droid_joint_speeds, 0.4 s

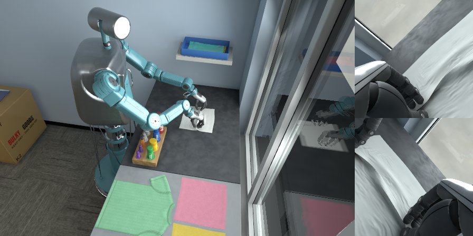R joints 44 8 -59 67 6 -62 59, 558 -64 15, -1 0 -100, 100 -5 -1, 7, tips 15 33 124, 21 54 125, 4 57 125. L joints 44 6 -37 52 19 -47 12, 610 110 16, 0 0 -100, -96 27 0, 12, tips 16 -32 124, 21 -58 126, 4 -61 125. Torso joints 352. Base. Camera 270 -1239 1193, 10 73 -68, 99 -11 2

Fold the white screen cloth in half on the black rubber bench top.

[0.01, -0.01, 0.01, -0.03, 0.01, 0.02, -0.01, 1.00, 0.000, 0.014, 0.000, 0.000, -0.010, -0.002, 0.000, -0.013, 0.002, 0.03, -0.02, 0.00, -0.05, 0.01, 0.02, -0.02, 1.00, 0.000, -0.011, 0.000, 0.000, 0.010, 0.001, 0.000, 0.012, 0.000, 0.000, 0.000, 0.000, 0.000]
